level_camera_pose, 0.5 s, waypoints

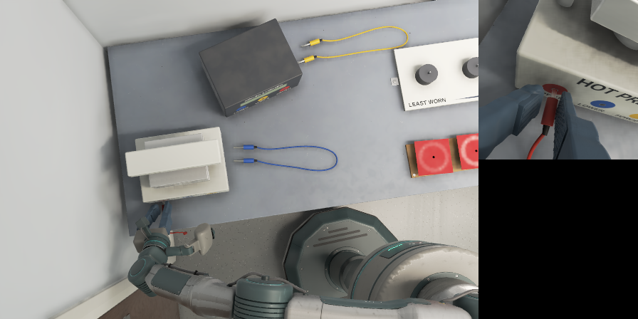R -217 1361 13, 4 74 67, 98 -15 11, 19. Base. Camera 2311, -1 99 11, 100 1 0
R446840253504574567598485511019 B500500500

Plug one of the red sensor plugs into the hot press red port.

R446842251502568573598485511018
